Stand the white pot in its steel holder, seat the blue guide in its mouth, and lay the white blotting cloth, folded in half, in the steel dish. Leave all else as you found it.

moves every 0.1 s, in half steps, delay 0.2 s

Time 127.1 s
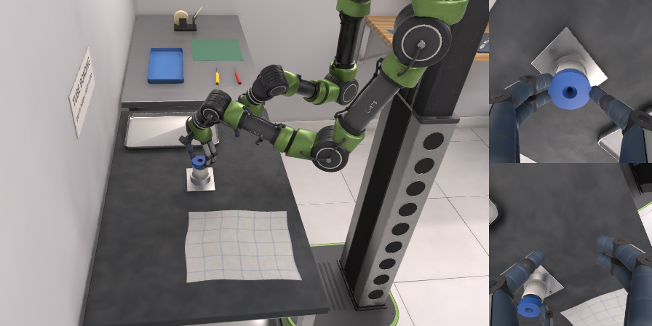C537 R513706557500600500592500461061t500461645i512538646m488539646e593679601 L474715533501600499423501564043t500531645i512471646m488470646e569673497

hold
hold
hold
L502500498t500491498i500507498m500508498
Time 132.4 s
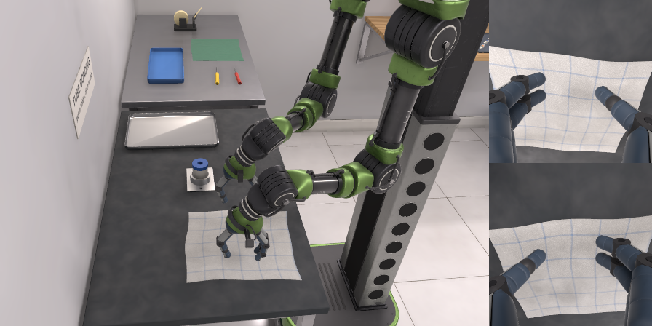C537 R505719491501600501600499507061t500461645i512538646m488539646e568672564 L509719439501600500400501493060t500539645i512462646m488462646e598680484

R502550502498500500500 L500550502
R502532502 L502532502
R502518502 L502518502
R502508502
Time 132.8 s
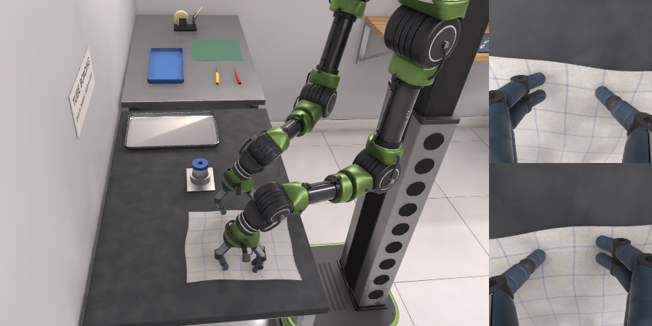C537 R505730491502600500600498506061t500461645i512538646m488539646e568672565 L508730439502600500400502494060t500539645i512462646m488462646e598680484

hold
L502500502
hold
hold
R502502502 L502502502
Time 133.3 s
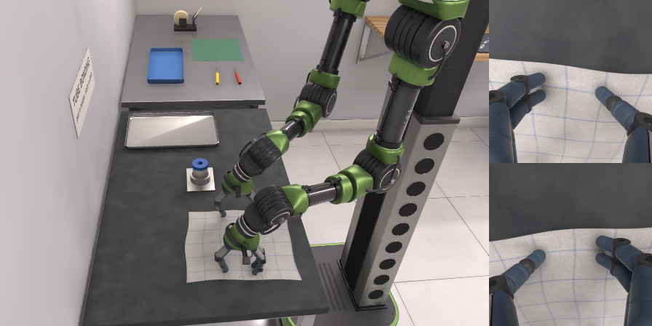C537 R505732491502600500600498506061t500461645i512538646m488539646e568672565 L508732439501600500400501494060t500539645i512462646m488462646e599680485

R502504502 L502504502t500500501
Rt500500501
R502504502 L502504502
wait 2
R504504502t500502500i500498500m500498500 L504504502t500497500i500502500m500502500
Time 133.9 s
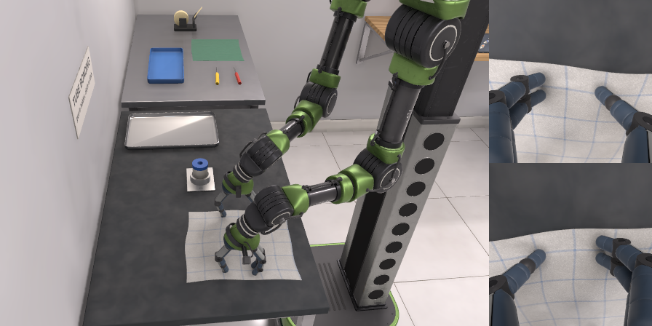C537 R505732491501600500600499506061t500461645i512538646m488539646e568672565 L508732439501600500400501494060t500539646i512462646m488462646e599680485

R506504502t500507499i500495500m500495500 L506504502500500496500t500492499i500506500m500506500
R508504502t500512498i500491499m500491499 L510504502t500488498i500510499m500509499
R510504502t500514498i500490499m500491499 L510504502t500487498i500511499m500510499
R512504502t500513498i500489499m500491499 L512504502t500488498i500511499m500510499
R512502502500500498500t500511498i500490499m500491499 L510504502t500490498i500511499m500509499
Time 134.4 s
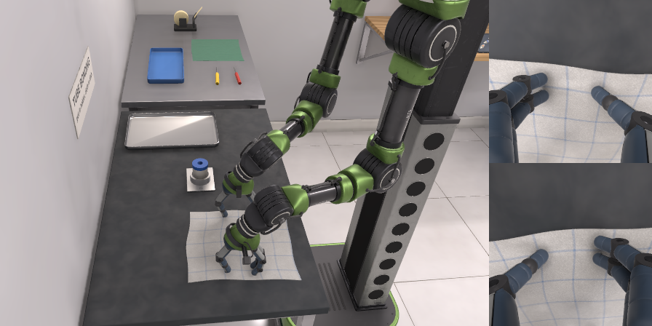C537 R505732491501600500600499506051t500466644i512535646m488533646e568672565 L509732439502600500400502494048t500532645i512466646m488468646e599680485

R508502502500500498500t500508499i500490499m500492499 L508502502t500492499i500511499m500509499
R506502502500500498500t500507499i500490499m500492499 L506502502t500493499i500510499m500508499
R508502504t500507499i500492499m500493499 L508502502500500498500t500493499i500510499m500507499
R510502504500500498500t500506499i500494499m500494499 L510502502t500493499i500508499m500505499
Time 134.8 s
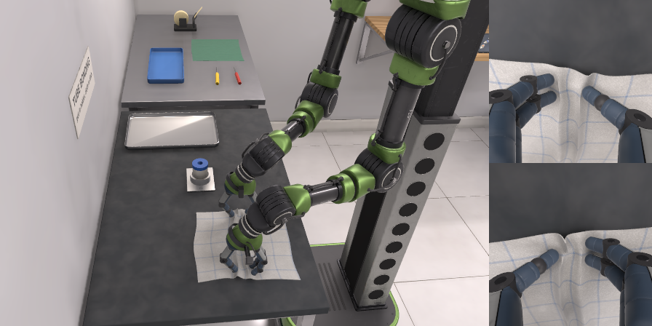C537 R507732491502600500600498506029t500478643i512524645m488524645e569673565 L510732439503600500400503494029t500522643i512474645m488477645e600680485

R512502504t500505500i500494500m500494500 L510502502t500494499i500507499m500505499
R510500502t500504500i500495500m500495500 L512504502t500494499i500506499m500504499
R510500502500500498500t500504500i500495500m500496500 L512504502t500495500i500505500m500505500
R508500502t500505499i500495499m500496499 L510500502i500504500
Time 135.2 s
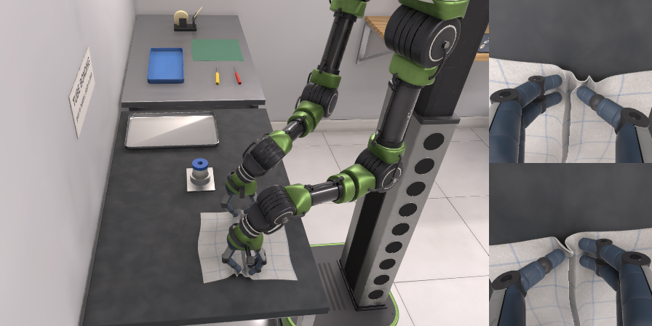C537 R508732491503600500600497506015t500485642i512517644m488517644e569673566 L511732439503600500400503494015t500515642i512483644m488483644e600680485

R508502502m500496499 L508500502500500498500t500496500i500504500m500504500
R508500502t500504499i500496499m500496499 L510500502t500495499i500504500m500504500
R510500502t500504500m500496500 L510500502i500504500
R510500502i500497500 L510500502t500496499i500504500m500504500
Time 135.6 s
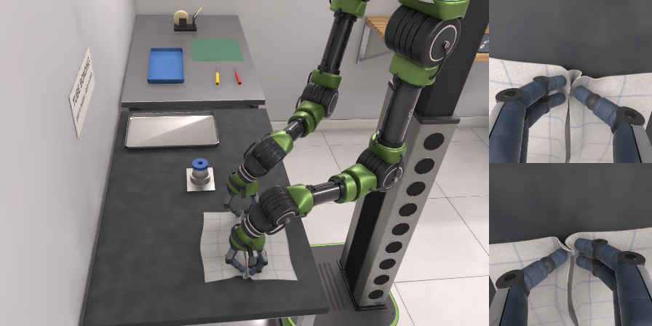C537 R509732491504600500600496506008t500488642i512513644m488513644e569673566 L512732439504600500400504494007t500511642i512487644m488488644e601680486

R510500502500500498500t500504499i500497500m500497500 L510500502t500496499
R510502502t500505499i500496500m500497500 L510502502t500495499i500504499m500503499
R510502502m500497499 L512502502502500498500m500503499
R510502502t500506498m500497499 L512502502t500494498m500503499
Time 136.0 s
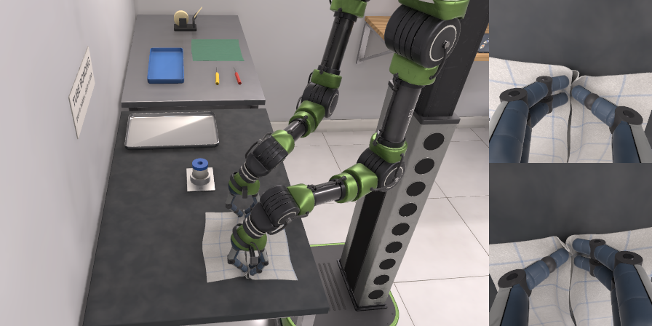C537 R510732491504600500600496506004t500489643i512510644m488510644e570673566 L514732439504600500400504494003t500510643i512490644m488491644e602680487

R512502502i500497499m500496499 L512502502
R512502502i500497499 L512502502500500498500m500503499
R510502502500500498500
Rt500506498 L508500502
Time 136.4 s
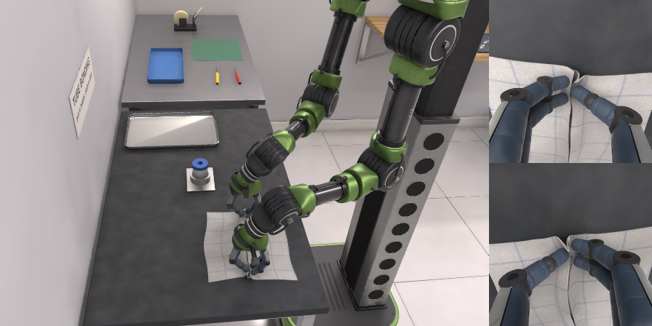C537 R511732491504600500600496506003t500490643i512509644m488510644e570673567 L514732439505600501400505494002t500510643i512491644m488491644e602680487

R504500502
Li500504499
R504498502t500507498 L504498502t500494498
R504498500
R504496500i500496500m500496499 L502496502
